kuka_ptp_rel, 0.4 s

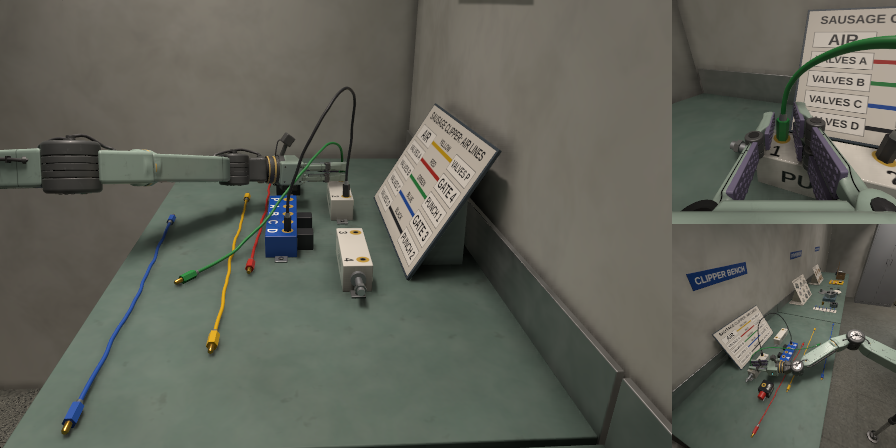R joints 28 100 -106 81 1 -37 -74, 1043 175 78, 97 25 -8, 25 -97 3, 22. Torso joints 568. Base. Camera 934 -1073 452, 8 92 -38, 100 -8 2

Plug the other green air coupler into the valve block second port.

PTP_REL {A1 0.67, A2 0.28, A3 0.12, A4 1.31, A5 0.07, A6 -0.60, A7 0.01}
GRIP(28.1)
